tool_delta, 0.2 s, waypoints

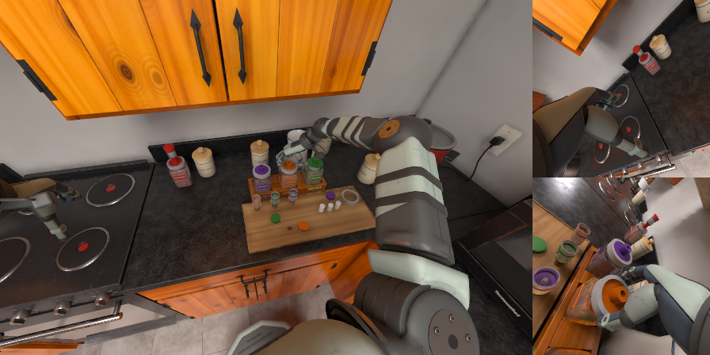R 96 523 558, -1 100 1, -99 -1 16, 69, tips 13 -1 104, 20 81 105, 5 80 105, -9 34 55. L -388 317 196, 0 100 0, 43 0 -90, 81, tips 13 10 103, 18 -89 104, 3 -89 105, -11 -90 102. Base. Camera 668, 0 73 68, 100 0 0

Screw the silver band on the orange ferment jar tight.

R501500500500500508483t501523500i499486501m500488500r500500498 L500500500500500500500 B500500500
